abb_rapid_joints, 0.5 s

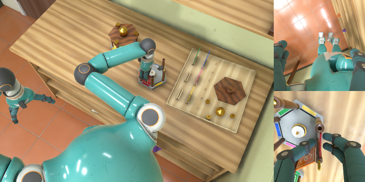R joints 120 -7 113 125 88 87 -38, 361 -379 108, -3 4 -100, -58 81 5, 13, tips 0 -16 145, 12 15 147, -12 14 146. L joints 131 72 -58 121 -47 106 -1, 300 146 377, 0 0 -100, 0 -100 0, 126, tips 0 75 145, 12 -74 147, -12 -74 147. Torso joints 437. Base. Camera -225 -51 1257, 41 -19 -89, -47 -88 -3
T_ROB_R: MoveAbsJ [120.5,-6.8,112.8,124.9,87.9,87.4,-38.4], vmax, fine, tool0;
T_ROB_R: g_MoveTo 13.2;
T_ROB_R: Set_thumb [0.0,-15.7,145.1];
T_ROB_R: Set_index [11.5,14.7,146.8];
T_ROB_R: Set_middle [-11.5,14.4,146.0];
T_ROB_L: MoveAbsJ [130.6,71.6,-58.0,120.6,-46.8,106.1,-1.1], vmax, fine, tool0;
T_ROB_L: g_MoveTo 126.1;
T_ROB_L: Set_thumb [0.0,75.1,145.4];
T_ROB_L: Set_index [11.5,-74.1,146.5];
T_ROB_L: Set_middle [-11.5,-74.1,146.5];
Set_torso [436.6];
Set_base [0.0,0.0,0.0];

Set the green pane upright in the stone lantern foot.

T_ROB_R: MoveAbsJ [120.5,-6.8,112.5,124.9,87.8,87.7,-34.2], vmax, fine, tool0;
T_ROB_R: g_MoveTo 13.7;
T_ROB_R: Set_thumb [0.0,-15.9,145.0];
T_ROB_R: Set_index [11.5,15.1,146.8];
T_ROB_R: Set_middle [-11.5,15.4,147.0];
Set_base [-0.1,0.0,0.0];
